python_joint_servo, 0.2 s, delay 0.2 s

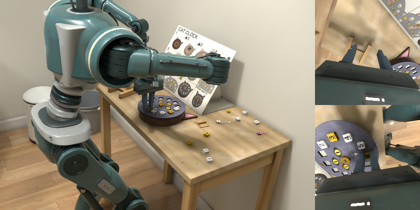R joints 82 23 -103 128 -106 82 19, 267 -41 838, 0 0 -100, -100 2 0, 17. L joints 103 55 -116 124 -92 73 -88, 367 214 878, -1 0 -100, 42 -91 0, 60. Torso joints 364. Base. Camera -382 -1105 1519, 48 74 -47, 85 -53 4
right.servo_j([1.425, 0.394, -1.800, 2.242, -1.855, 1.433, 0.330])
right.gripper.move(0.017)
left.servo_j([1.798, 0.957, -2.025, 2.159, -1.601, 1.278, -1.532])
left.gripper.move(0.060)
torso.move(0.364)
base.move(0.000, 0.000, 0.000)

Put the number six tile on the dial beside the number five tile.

right.gripper.move(0.032)
